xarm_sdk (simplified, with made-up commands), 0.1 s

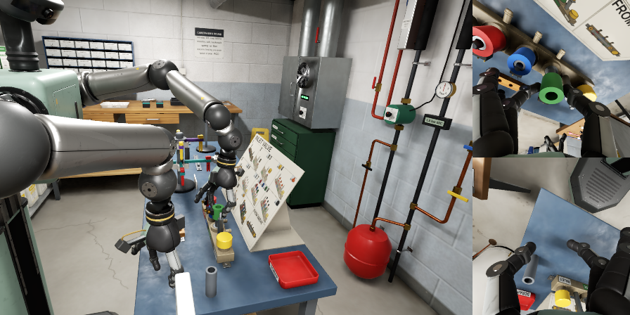R 376 -320 86, 1 0 -100, -50 86 -1, 51, tips 0 -35 145, 23 102 129, 0 34 147, -23 102 129. L 549 -98 104, -15 -8 -99, 50 -87 -1, 32, tips 0 26 145, 23 -86 141, 0 -23 146, -23 -86 141. Base. Camera 387 -840 564, 26 90 -35, 96 -26 5
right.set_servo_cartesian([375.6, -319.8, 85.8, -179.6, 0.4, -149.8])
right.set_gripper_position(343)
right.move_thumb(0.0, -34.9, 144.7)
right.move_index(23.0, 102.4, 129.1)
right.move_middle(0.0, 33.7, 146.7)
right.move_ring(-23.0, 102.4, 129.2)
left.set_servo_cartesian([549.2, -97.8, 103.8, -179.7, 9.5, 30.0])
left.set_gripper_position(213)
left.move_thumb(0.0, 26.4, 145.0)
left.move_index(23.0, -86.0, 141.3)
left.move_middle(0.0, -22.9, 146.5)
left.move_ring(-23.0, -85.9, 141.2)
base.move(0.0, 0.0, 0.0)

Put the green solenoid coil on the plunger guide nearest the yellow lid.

right.set_servo_cartesian([375.5, -319.7, 85.8, -179.5, 0.4, -149.8])
right.set_gripper_position(348)
right.move_thumb(0.0, -35.5, 144.7)
right.move_index(23.0, 102.2, 129.2)
right.move_middle(0.0, 33.9, 146.7)
right.move_ring(-23.0, 102.6, 129.3)
left.set_servo_cartesian([548.5, -98.2, 98.9, -179.7, 9.5, 29.8])
left.set_gripper_position(111)
left.move_thumb(0.0, 22.3, 144.0)
left.move_index(23.0, -86.0, 141.2)
left.move_middle(0.0, -15.9, 144.5)
base.move(0.1, -0.1, 0.0)
